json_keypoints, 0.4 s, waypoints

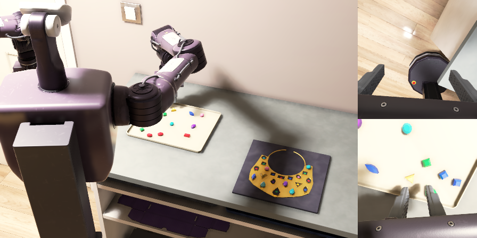R 612 -273 51, 0 0 -100, 2 100 0, 28. L 478 195 200, 0 0 -100, 0 -100 0, 110. Base. Camera -1090 -348 1320, 78 2 -63, 0 -100 -3
{"right": {"points": [611.7, -272.9, 171.2, 611.2, -297.2, 51.2, 612.0, -248.9, 51.2]}, "left": {"points": [477.9, 194.6, 319.8, 477.7, 129.7, 199.8, 477.6, 259.7, 199.9]}, "base": [0.0, 0.0, 0.000]}

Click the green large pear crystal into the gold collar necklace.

{"right": {"points": [634.7, -244.0, 152.3, 634.2, -268.3, 32.3, 634.6, -220.0, 32.2]}, "left": {"points": [477.2, 194.4, 320.1, 477.1, 129.5, 200.0, 477.0, 259.5, 200.1]}}
